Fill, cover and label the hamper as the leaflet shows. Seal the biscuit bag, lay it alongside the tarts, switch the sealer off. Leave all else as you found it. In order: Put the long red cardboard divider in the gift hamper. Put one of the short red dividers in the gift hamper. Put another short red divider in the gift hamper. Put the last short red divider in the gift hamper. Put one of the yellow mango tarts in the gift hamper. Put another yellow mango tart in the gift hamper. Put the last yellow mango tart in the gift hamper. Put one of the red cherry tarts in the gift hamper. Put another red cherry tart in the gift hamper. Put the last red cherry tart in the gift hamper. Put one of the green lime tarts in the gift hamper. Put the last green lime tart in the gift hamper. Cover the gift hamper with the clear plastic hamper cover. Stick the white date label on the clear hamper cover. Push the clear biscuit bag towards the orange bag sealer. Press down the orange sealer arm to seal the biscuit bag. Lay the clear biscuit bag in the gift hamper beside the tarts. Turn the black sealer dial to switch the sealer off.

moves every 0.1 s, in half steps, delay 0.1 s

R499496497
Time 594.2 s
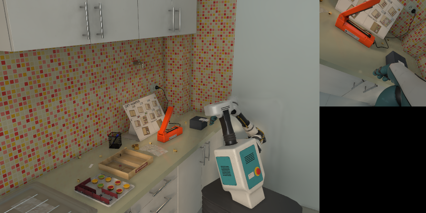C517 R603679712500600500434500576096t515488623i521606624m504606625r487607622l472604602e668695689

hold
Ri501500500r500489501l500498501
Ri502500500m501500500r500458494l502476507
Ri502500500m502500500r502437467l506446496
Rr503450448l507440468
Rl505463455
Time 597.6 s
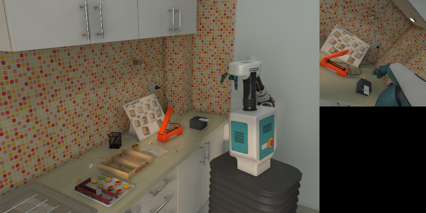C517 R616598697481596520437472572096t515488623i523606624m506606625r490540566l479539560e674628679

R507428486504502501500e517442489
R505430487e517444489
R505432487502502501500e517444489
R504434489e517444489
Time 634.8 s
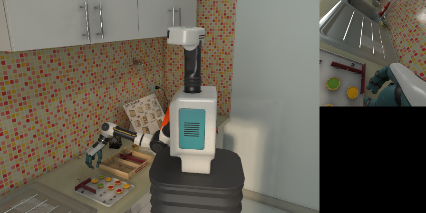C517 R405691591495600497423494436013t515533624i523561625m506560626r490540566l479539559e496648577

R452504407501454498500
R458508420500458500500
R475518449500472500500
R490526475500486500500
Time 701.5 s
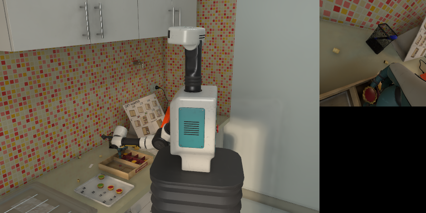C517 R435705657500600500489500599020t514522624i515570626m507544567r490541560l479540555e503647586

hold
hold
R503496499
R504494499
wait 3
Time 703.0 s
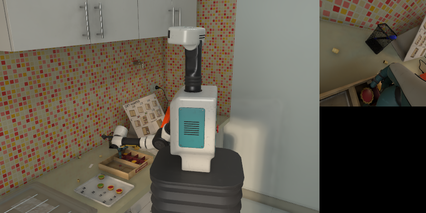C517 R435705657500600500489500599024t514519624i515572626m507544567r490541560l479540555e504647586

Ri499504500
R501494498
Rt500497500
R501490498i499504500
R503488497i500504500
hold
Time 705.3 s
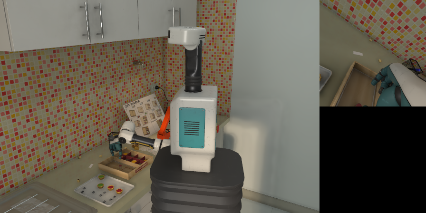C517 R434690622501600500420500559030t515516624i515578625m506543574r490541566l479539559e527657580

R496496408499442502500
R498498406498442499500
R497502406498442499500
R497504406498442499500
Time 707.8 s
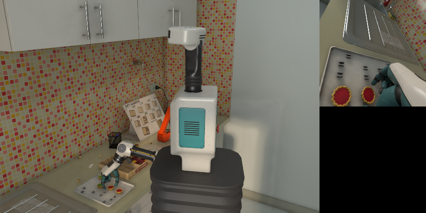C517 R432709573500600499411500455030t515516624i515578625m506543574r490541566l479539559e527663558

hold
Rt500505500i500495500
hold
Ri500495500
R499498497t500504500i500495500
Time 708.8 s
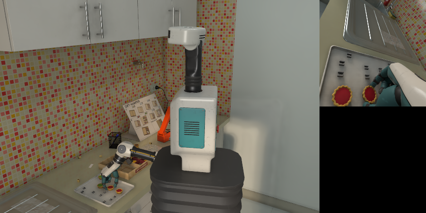C517 R432709573500600500411500455020t515522624i515570625m506543574r490541566l479539559e526663558

Rt500505499i500495499m501500497r500500497l500500497
Rm500500497r500500497
Rm500500497l500501498
Rr500501498
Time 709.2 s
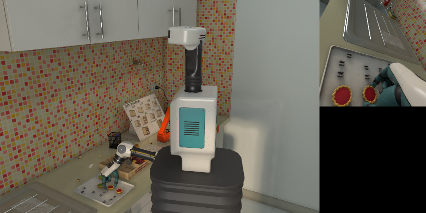C517 R432709573500600500411500455019t515523624i515570625m506543570r490541562l479539556e526663558

hold
hold
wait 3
R501478498
R499456502
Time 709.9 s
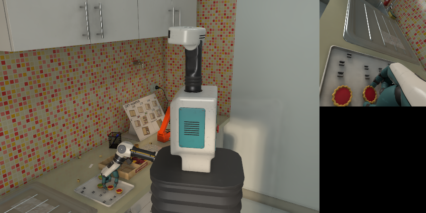C517 R432708573500600499411500455019t515523624i515570625m507543568r490542560l478540555e526663558

R504444520500502500500
R508446543500504500500
R516450569501508498500
R519452587501510498500
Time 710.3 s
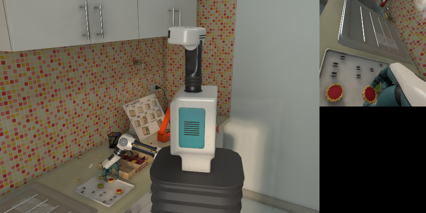C517 R434698581500600500409500458019t515523624i515570625m507543568r490542560l478540555e528661568

R520458596500510500500
R521460598500508500500
R522466601500508500500
R522472601500508500500
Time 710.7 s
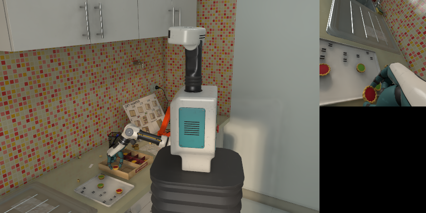C517 R438690601500600500407500463019t515523624i515570625m507543568r490542560l478540555e535653590

R524482601500508500500
R525490604500510500500
R525496604500510500500
R525500604502508501500
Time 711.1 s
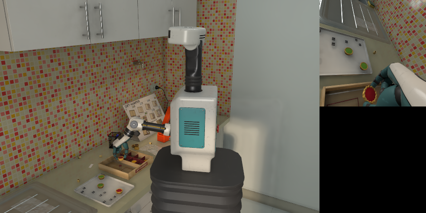C517 R443688622500600499405500469019t515523624i515570625m507543568r490542560l478540555e541640606

R527506605502508501500
R529510601502508501500
R529512601502508501500
R529510601500508500500
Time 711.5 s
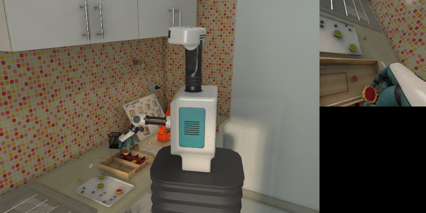C517 R449691643500600500403500475019t515523624i515570625m507543568r490542560l478540555e541632614

R527510592500508500500
R525510581500508500500
R518516553
R510520527
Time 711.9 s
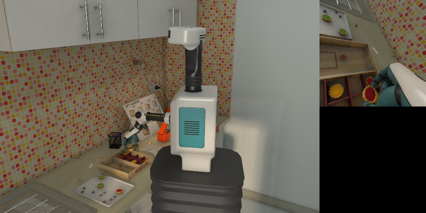C517 R453694660500600499402500479019t515523624i515570625m507543568r490542560l478540555e535629616

R502516505
hold
hold
hold
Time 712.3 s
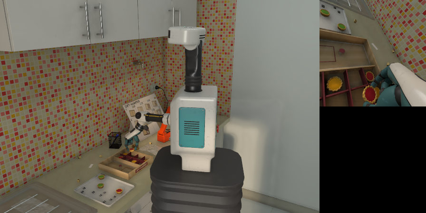C517 R454696661500600500402500479019t515523624i515570625m507543568r490542560l478540555e534630615

hold
R503508499502502501500
R503520497
R503526497
R501526498
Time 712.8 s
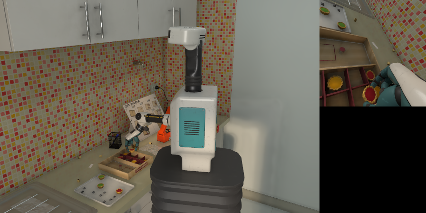C517 R454699661500600500402500480019t515523624i515570625m507543568r490542560l478540555e533632614

R499524497
R499522496501500498500
R501512496
hold
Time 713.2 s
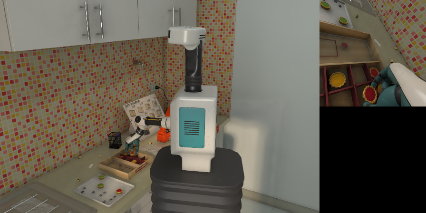C517 R454704661500600500402500480019t515523624i515570625m507543568r490542560l478540555e529634612

hold
hold
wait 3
R501494496t499504500i501495499m500501499l500500499
hold
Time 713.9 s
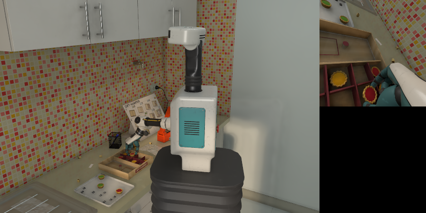C517 R454705661500600500402501480019t515523624i515570625m507543568r490542560l478540555e529634612

hold
hold
Rt500502500i500498500
Rt501500500i499500500
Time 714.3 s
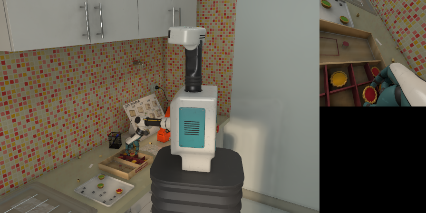C517 R454704661500600501402501480019t514522624i515569625m507544567r490542560l478540554e530633612

Rt500498500i500502500
Rt500497500i500503500
hold
hold
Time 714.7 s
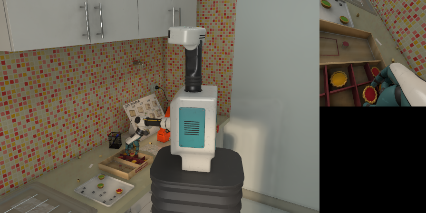C517 R454704661500600500402501480022t514521624i515572625m507544567r490542560l478540554e530634612

Rt499497500
hold
hold
R503494499t499496500
R503490499
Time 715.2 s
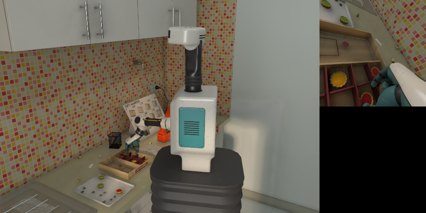C517 R454704661500600500402501480024t515520624i515573625m507544567r490542560l478540554e529633612

R503488499
R503488497t499496500
hold
Rt498496500
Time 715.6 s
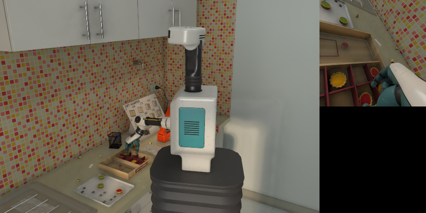C517 R454703661500600500402500480025t515519624i515573625m507544567r490542560l478540554e531633612

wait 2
R501474498t498493500i500504500m500500503r500500502l500500502
R502454494t498492500m500499505l501499503
R499448472500494500500i500504500m500499505l501498503
R497460440500490500500t501501500m500500504r500500502l501499503
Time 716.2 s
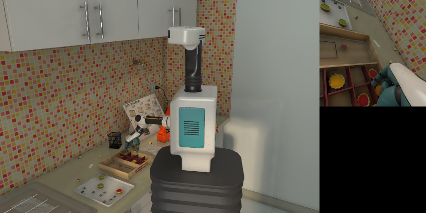C517 R454697659501600501402501479033t513512624i515577625m507543572r490541562l479539557e535631614

R493470409500484500500l500500502
R493476392500482500500t501503500r499500502
R490482387499482502500t501502500l500500501
R490486387497482501500r500499501
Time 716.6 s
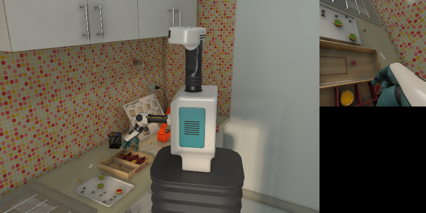C517 R453693643500600501405501470031t514515624i515578625m507544574r490541564l479539559e545630614

R489488384498482499500r500499501
R489490384498482499500
R489492384500482500500r500499501
R490496387500482500500r500500501
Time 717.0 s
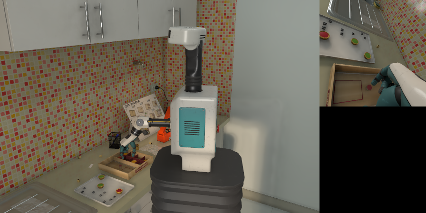C517 R451691620500600501409500458030t515515624i515578625m507544574r490540565l479539559e548636609

R489498386498484499500
R487502385498484499500
R487504385500484500500
R486506387500482500500
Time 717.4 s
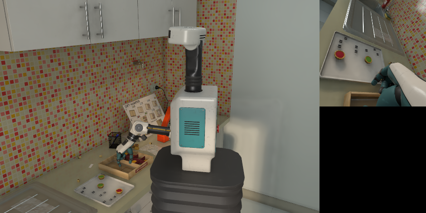C517 R449691597500600500415500448030t515516624i515578625m507544574r490540566l479539559e545650593

R487506385500482500500
R486506387500484500500
R488506394501484498500
R488508407501486498500
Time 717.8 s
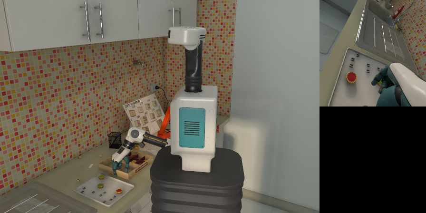C517 R446693575500600501421500438030t515516624i515578625m507544574r490540566l479539559e537662569

R491518440500490500500
R498528470
R501522492
hold
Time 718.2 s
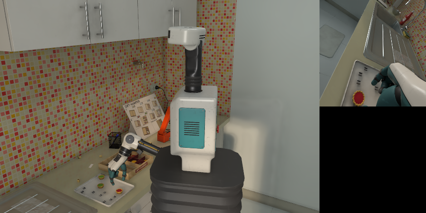C517 R445697565500600501425500434030t515516624i515578625m507544574r490540566l479539559e534664558

hold
hold
hold
hold
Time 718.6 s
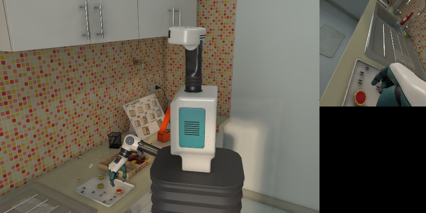C517 R445698565500600500425500434030t515516624i515578625m507544574r490540566l479539559e534664557

R500498500
R498500499
R498500499
hold
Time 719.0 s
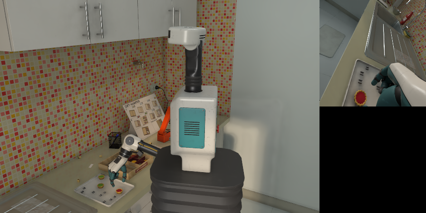C517 R445698565500600500425500434030t515516624i515578625m507544574r490540566l479539559e534664558

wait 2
R501512498
R501528498
R503538497499498497500
R501538498
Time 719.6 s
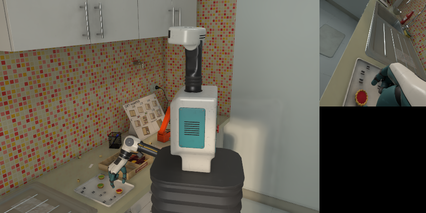C517 R445702565500600500425500434030t515516624i515578625m507544574r490540566l479539559e534664557

R501532498500500500500
R499528497
R501518498
hold
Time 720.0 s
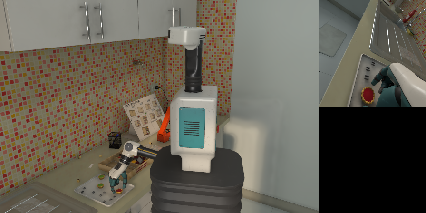C517 R445709565501600500425500434030t515516624i515578625m507544574r490540566l479539559e535664557

hold
hold
Rt500505500i500495500
hold
Ri500495500
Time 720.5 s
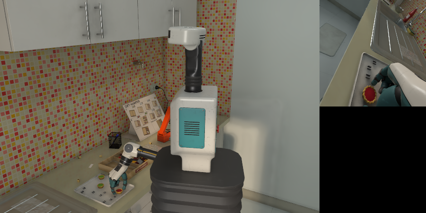C517 R445709565500600500425500434027t515518624i515575625m507544574r490540566l479539559e535664557

Rt500504500i500495500
hold
Rt500504500i500497500
Rt500501500
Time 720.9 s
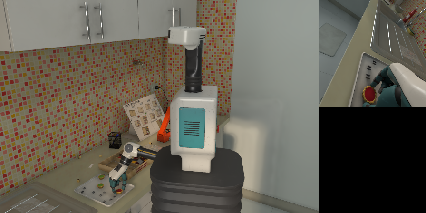C517 R445709565500600500425500434021t515522624i515571626m507544574r490540566l479539559e535664557

Rt501504499i501495499m500500498r500500498l500501498
Rm500500497r500500497l501500497
Rt500505499i500494499m500500497r500500497l501500497
Rm500500497r500500497l500500498
Ri500495499m500500497r500500497l500501498
Ri501495499m500500497r500501498
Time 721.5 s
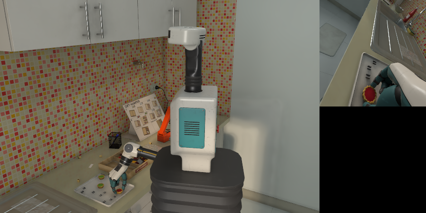C517 R445709565500600500425500434020t515522624i515569625m507544569r490540562l479539556e535664557

R499494497r500501498l500501499
R499474497
R501454503
R509444522500504500500
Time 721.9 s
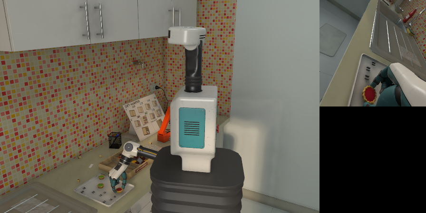C517 R445705565500600500425500434020t515522624i515569625m507544567r490541560l478540555e535664557

R518446546500510500500
R525450574500514500500
R527454594500516500500
R524462603500518500500
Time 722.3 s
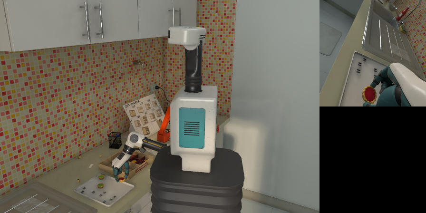C517 R449695578500600500420500440020t515522624i515569625m507544567r490541560l478540555e543659576

R520470606500518500500
R520482608500518500500
R522492609500518500500
R526500608500520500500
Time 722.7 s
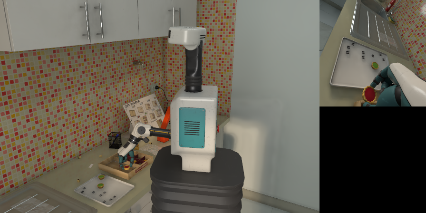C517 R454691600500600500413500451020t515522624i515569625m507544567r490541560l478540555e552643602

R530502608500520500500
R538504604500518500500
R545504602500518500500
R548502593502518501500
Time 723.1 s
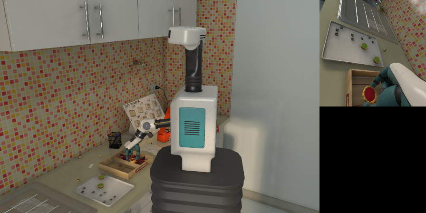C517 R461692622501600499407500463020t515522624i515569625m507544567r490541560l478540555e558621617

R545502579502516501500
R534508554502512501500
R517516529
R507514509500502500500
